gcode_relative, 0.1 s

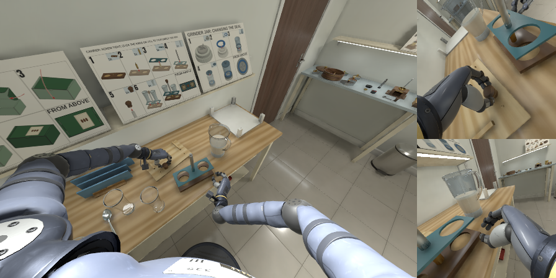R 505 50 44, 65 56 -52, 74 -62 25, 14, tips 15 32 125, 23 61 126, 6 61 126, -10 40 66, -21 39 60. L 521 368 44, 0 0 -100, -70 72 0, 27, tips 15 -25 124, 25 -68 125, 6 -67 125, -9 -40 59, -21 -40 53. Base. Head 11 48. Camera 128 16 777, 66 13 -74, 20 -98 0

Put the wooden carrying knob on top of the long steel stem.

T1 G91 G1 X0.0 Y0.0 Z0.0 A0.0 B0.0 C0.0 S14.4
T2 G91 G1 X-0.4 Y-0.2 Z4.9 A0.0 B0.0 C-0.3 S12.7
